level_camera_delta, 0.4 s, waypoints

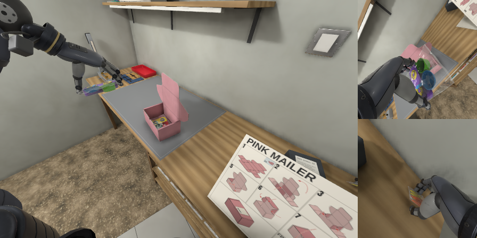R 755 571 216, -5 100 -7, 52 9 85, 41, tips 15 21 124, 24 77 126, 6 76 125, -10 41 60, -21 40 54. L -256 207 400, -8 98 16, -87 1 -49, 96, tips 15 16 122, 21 -108 123, 4 -104 126, -13 -103 123, -27 -99 105. Base. Head 16 41. Camera 593, 0 66 75, 100 0 0

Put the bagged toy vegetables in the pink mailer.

R504490506499500500490t501506500i499494499m500495500r500500500l500500501 L501501501500500500495t498487503i500508502m500507500r500504500l500498500 B500500500
